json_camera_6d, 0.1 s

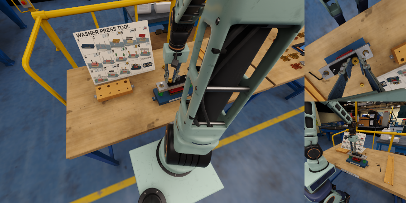R 94 -120 638, -1 53 85, -99 9 -7, 25. Base. Camera 625, 0 -53 -85
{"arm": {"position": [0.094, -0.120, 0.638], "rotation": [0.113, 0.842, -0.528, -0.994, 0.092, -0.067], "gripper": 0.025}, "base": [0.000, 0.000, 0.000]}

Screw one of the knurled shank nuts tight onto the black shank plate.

{"arm": {"position": [0.094, -0.121, 0.639], "rotation": [0.073, 0.845, -0.529, -0.997, 0.057, -0.045], "gripper": 0.016}, "base": [0.000, 0.000, 0.000]}
